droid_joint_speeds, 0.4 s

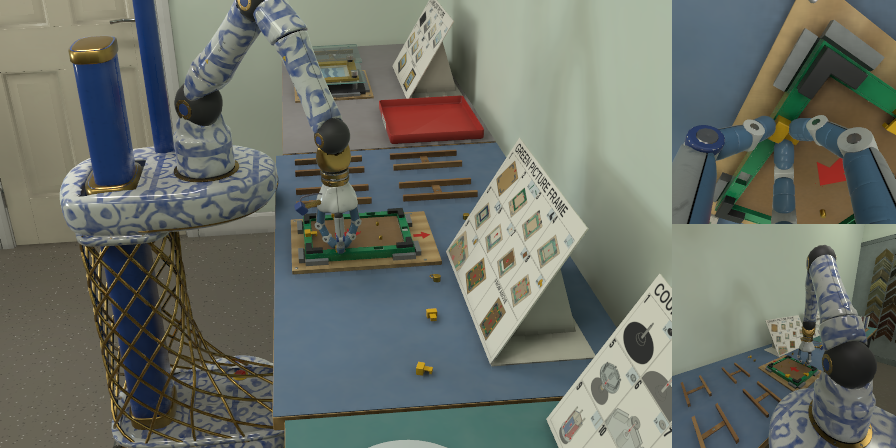R joints 37 33 -9 115 11 32 -144, 364 -294 46, 3 0 -100, 0 100 0, 13, tips 0 -17 146, 11 7 145, -11 6 145. Torso joints 589. Base. Camera 282 -1892 901, 4 89 -45, 100 -7 -4

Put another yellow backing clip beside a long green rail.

[0.00, 0.00, 0.00, 0.00, 0.00, 0.00, 0.00, 0.87, 0.000, -0.026, 0.009, 0.016, 0.014, 0.008, -0.019, 0.018, 0.009, 0.000, 0.000, 0.000, 0.000]
